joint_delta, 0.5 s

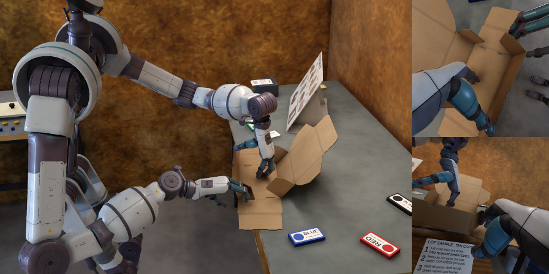R joints 2 33 -33 126 -33 -45 78, 518 -102 27, 53 27 -80, 85 -18 50, 64, tips 21 16 153, 30 99 155, 6 101 154. L joints 58 27 -54 96 51 -105 14, 591 87 65, -49 40 -78, -61 48 63, 119, tips 21 14 152, 30 -125 155, 6 -130 155. Torso joints 539. Base. Camera 487 -1345 946, -4 88 -47, 100 0 -7

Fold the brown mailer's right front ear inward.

R683524446521866263365499t500502500i500500500m500498500 L502494494478505490496500t500500500i500496499m496475494 T499 B500500500
